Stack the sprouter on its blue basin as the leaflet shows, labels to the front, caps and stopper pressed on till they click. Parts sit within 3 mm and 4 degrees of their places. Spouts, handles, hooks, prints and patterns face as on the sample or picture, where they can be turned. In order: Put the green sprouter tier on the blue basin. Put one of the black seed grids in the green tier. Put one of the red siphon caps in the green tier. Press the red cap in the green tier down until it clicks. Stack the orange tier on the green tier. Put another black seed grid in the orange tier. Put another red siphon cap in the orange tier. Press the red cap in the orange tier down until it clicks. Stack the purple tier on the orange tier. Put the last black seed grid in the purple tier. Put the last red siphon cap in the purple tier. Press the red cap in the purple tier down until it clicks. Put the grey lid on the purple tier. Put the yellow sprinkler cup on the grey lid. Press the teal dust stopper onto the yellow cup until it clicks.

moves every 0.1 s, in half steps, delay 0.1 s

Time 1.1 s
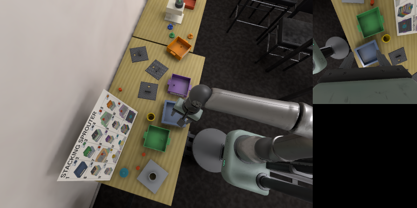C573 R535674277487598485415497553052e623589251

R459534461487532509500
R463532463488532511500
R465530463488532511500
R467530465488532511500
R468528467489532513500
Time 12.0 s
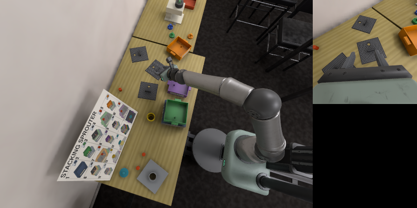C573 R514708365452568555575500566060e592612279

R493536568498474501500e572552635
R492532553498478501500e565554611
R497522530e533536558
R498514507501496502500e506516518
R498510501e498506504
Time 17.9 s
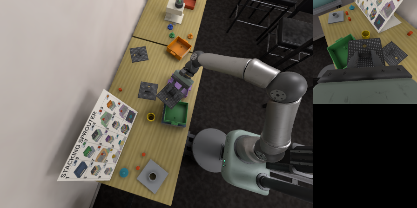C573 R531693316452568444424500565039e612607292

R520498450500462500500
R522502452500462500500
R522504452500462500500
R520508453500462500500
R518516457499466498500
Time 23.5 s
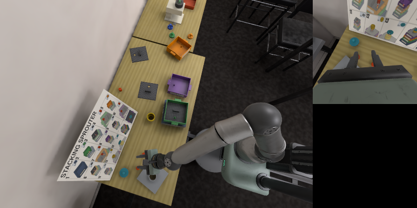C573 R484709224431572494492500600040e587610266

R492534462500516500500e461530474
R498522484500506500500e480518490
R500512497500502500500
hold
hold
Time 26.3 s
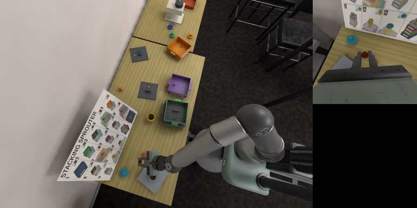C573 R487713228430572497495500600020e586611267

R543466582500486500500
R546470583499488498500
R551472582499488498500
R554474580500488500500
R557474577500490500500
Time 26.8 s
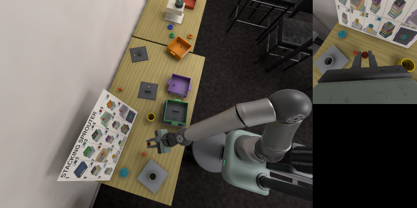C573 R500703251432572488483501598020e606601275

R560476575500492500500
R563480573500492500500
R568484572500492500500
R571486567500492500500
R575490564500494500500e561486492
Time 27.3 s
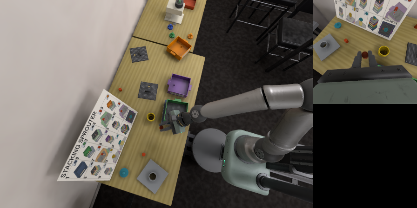C573 R517697272433572482474500597020e626597282

R578502562499496498500e555490494
R572512554e550498508
R551528535
R523540515
R506536505
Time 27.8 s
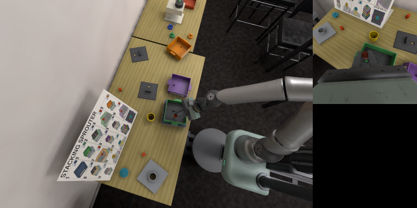C573 R536699287434572479471501596020e641596285

R501522502
R500512500
hold
R500502500
hold
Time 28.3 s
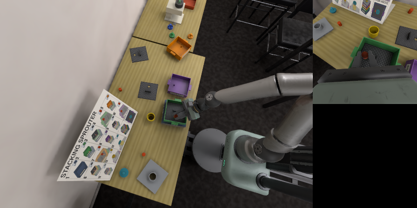C573 R537705287434572479471501596020e641600291

hold
hold
R502504499
R502510499501498502500
R500518500
R500522500500500500500
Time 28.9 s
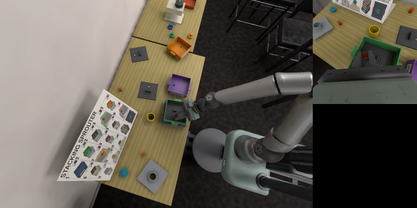C573 R537706287433572479471500596020e641601293

R500520500
R500518500
R500512500
R500508500
hold
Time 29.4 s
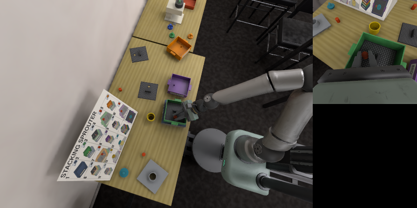C573 R537711287434572480471500596020e641606300

hold
hold
R500502500500500500510
R500502500500500500505
hold
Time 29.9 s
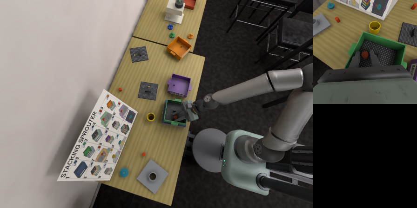C573 R537711287433572479471500596030e641606301

hold
R498492501
R497482500
R496476498
R494480499
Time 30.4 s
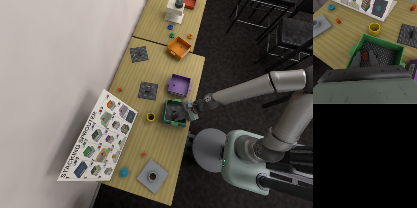C573 R537709287433572480471500596025e641605299

R497488500
hold
hold
R500500500500500500483
hold
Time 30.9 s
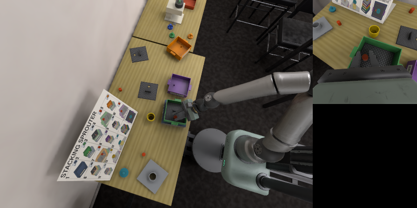C573 R536707287433572480471500596025e641602295

hold
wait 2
R500504500
R499510498
R500514497
R500516497
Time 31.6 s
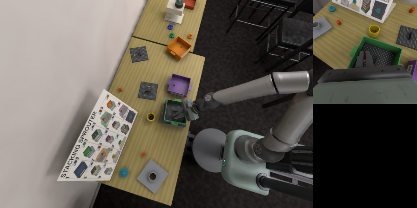C573 R536707287433572480471500596006e640603296

R502522499
R502526499
R502528499
hold
hold
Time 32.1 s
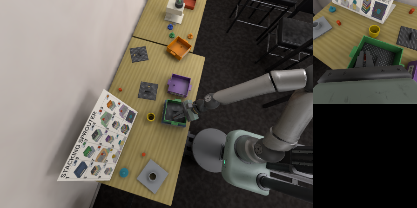C573 R536708287432570480471499596006e642606300

R500514500
R500496503
R499470508501502494500
R503444520500504497500
R509444553502512499500
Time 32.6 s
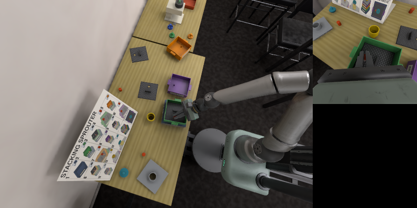C573 R536705288433571480471500596006e641601293

R515458591500518500500
R518472606500520500500
R519482610500522500500e506500505
R518488611500522500500e506508518
R519492613500522500500e504510522
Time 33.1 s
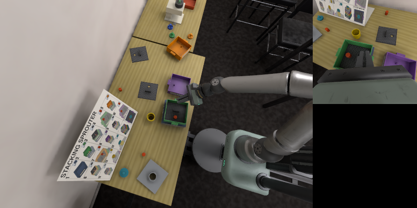C573 R540694311431572491487500599006e642595283

R519494610500524500500e499512523
R519496613502524499536e497514527
R519498613502522499500
R520500612500522500500
R520502612500524500500
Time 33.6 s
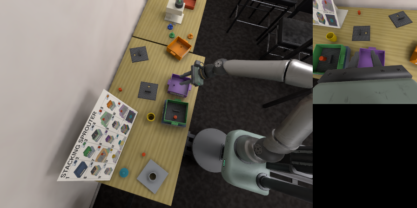C573 R545693342431572506508500600042e642599290

R519504613501524502500
R519506610501522502500
R520506612502522499500
R520508612502522499500
R520510612500524500500e484538542
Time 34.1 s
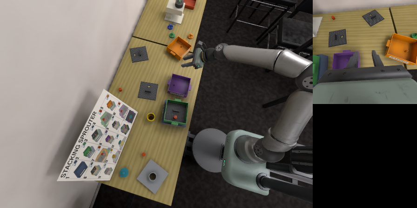C573 R551694373434572520529500596042e638606300

R522512611500524500500
R522512611503522500500
R519514610503522500500
R519518610500524500500
R520524607500522500500
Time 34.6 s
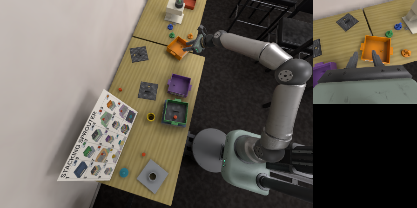C573 R557697404440572534549500587042e631618312

R520528605501522502500
R518536596501520502500
R514540579502516499500
R508534548502510499500
R503522520
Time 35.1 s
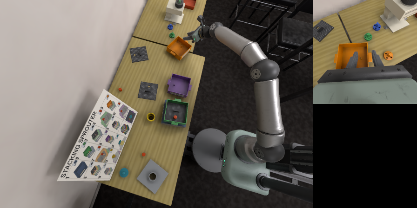C573 R562706431447572544564500576042e623638323

R502510506501502502500
R501504502
hold
hold
R500510500
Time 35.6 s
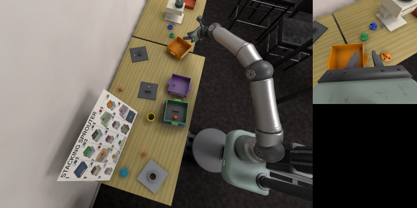C573 R563709434448572546566500575042e622641325

R502522499
R502536499500502500500
R499542498
R499542498
R500534500
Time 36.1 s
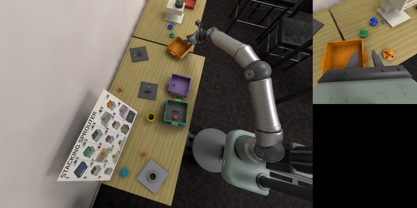C573 R562717434448572546567500575042e623644326

R501520502
R500510500
hold
hold
R500500500500500500460
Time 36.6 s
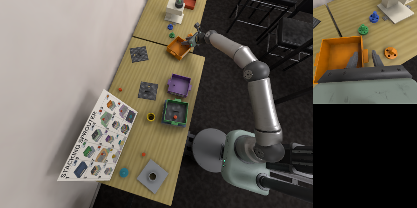C573 R563721434448572547567500575042e623646327

R500500500500500500460
R500500500500500500460
hold
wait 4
R500490500
R500478497
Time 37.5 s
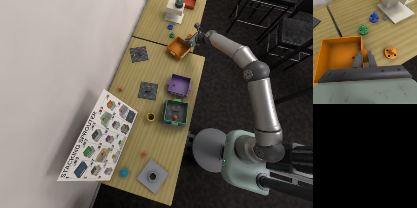C573 R563721434448572547567500575018e623646327

R496456478500498500500
R492440456498494501500e515436474
R486436431498490501500e524420462
R485444412498488501500e526416454
R481452400498486501500e525418449
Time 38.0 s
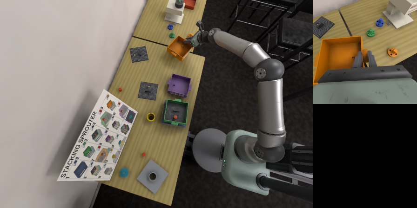C573 R561708422446572544563500578018e626633321

R481458397500486500500e525426449
R480464395500486500500e525434449
R478468392497486500500e525442449
R479470394497486500500e522448449
R480472393498484501500
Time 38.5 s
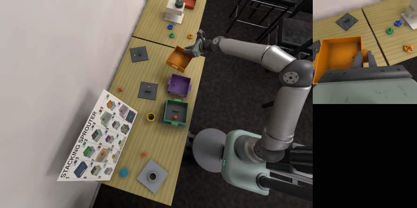C573 R555697393441572537552499585018e633613307

R480474393498484501500
R479476391498486501500
R478478389498486501500
R480480393498486501500
R479482391498484501500
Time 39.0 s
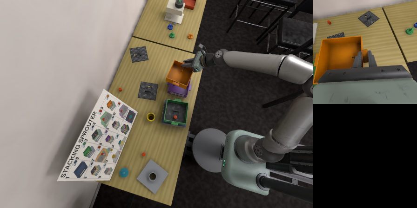C573 R550691363436572528540499592018e638600292

R479484391500484500500
R481488390499486498500e512476452
R480492388497484500500e512480456
R479498391498484501500
R480506393498486501500
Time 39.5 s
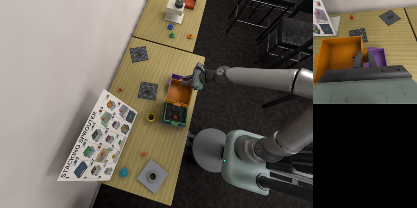C573 R544688332433572519526499597018e641593278

R484518407498488501500
R488528429498490501500
R493528463
R498522487
R500514497
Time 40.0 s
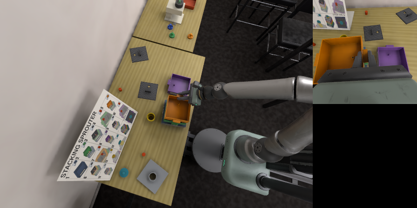C573 R540693314431571513518500598018e644593278

R500506500
hold
hold
hold
R500504500500498500500
R502510499
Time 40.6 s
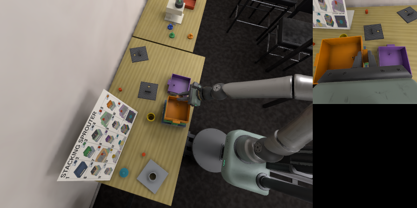C573 R540695313431571513518500598018e645594281

R502516499
R500516500
R500512500
R502508499
hold
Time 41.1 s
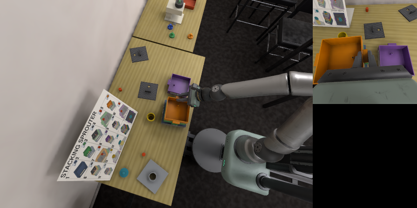C573 R540699313431572513517499598018e647597288

hold
R499500498
hold
hold
R500500500500500500514
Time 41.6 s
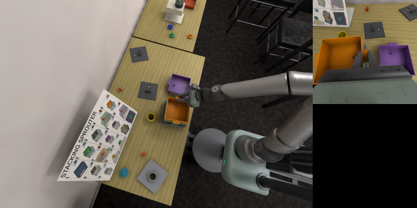C573 R540699313431572512517500599018e647598289

hold
hold
hold
hold
R500492500
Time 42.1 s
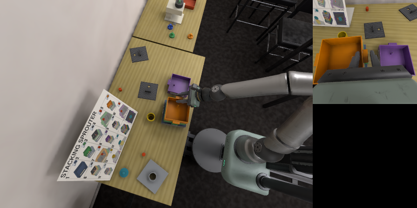C573 R540699313431572512517500598032e647598289

R498480501
R497464502
R489454506
R460458517e456484458
R432470533e446504498
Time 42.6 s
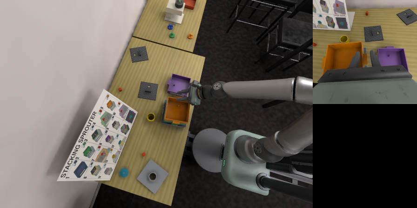C573 R538691314431572512517500598032e642592276

R418486541e435516520
R412494540e430524529
R412506543
R412516542500498500500
R415528540
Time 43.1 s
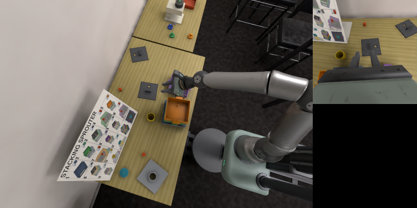C573 R515689326432572512517500599032e624597281

R418540538
R429556532
R443570527
R466580518
R486580508
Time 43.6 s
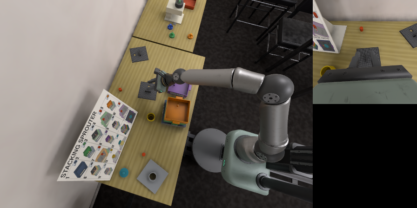C573 R496703334432572511516500599032e605611292

R497562502
R501540502
R502522499
R502510499
R500504500
